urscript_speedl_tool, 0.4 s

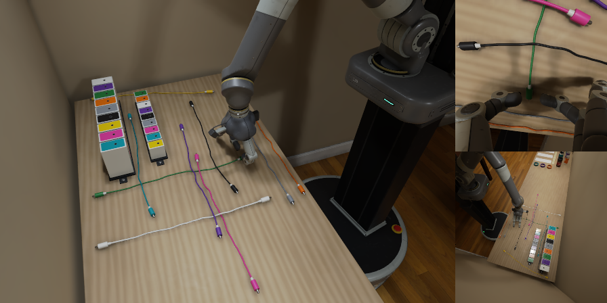R 41 786 792, 6 100 3, -45 0 89, 31, tips 0 -28 158, 30 118 162, 0 26 160, -30 124 157. Base. Camera 813, 0 70 71, 100 0 0

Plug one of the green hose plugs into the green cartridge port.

speedl(in_tool([0.000, -0.004, 0.051, 0.00, 0.00, -0.01]), a=5)
rq_move(224)
set_thumb([0.000, 0.004, 0.000])
set_index([0.000, 0.000, 0.000])
set_middle([0.000, -0.014, 0.000])
set_ring([0.000, 0.000, 0.000])
set_base([0.000, 0.000, 0.000])
